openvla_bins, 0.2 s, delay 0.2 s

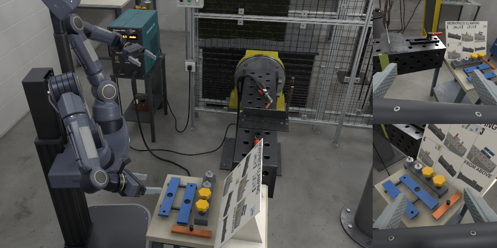R -125 208 1268, 71 15 69, 60 38 -70, 84. L -205 -326 1862, 78 55 -31, -57 41 -71, 110. Base. Camera 1177, -2 -83 -55

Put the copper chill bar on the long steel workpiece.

148 147 141 113 103 125 94 128 128 128 128 128 128 255 128 128 128
